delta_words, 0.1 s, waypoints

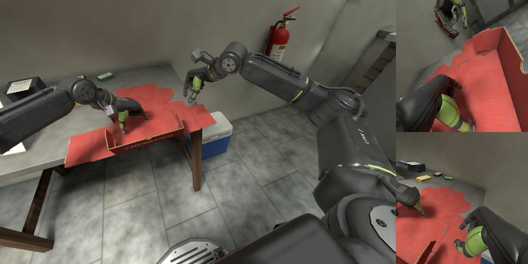R -39 319 499, -39 91 -11, -45 -9 89, 14, tips 14 26 124, 15 67 125, 7 43 72, -10 40 64, -22 39 58. L -246 402 435, -5 100 5, -62 0 -79, 57, tips 15 2 125, 15 -96 126, 6 -44 74, -9 -40 66, -21 -39 59. Base. Camera 427, 0 72 70, 100 0 0

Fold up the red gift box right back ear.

R right 4 down 34 away 77 tipnear 7 ccw 2 tipleft 13 close 6t500503500i500498500m500500502r500500501l500500500 L right 14 near 7 tipnear 1 ccw 21 tipright 2 close 2t500501499i500500499m500500501r500500500l500499500 B501500500
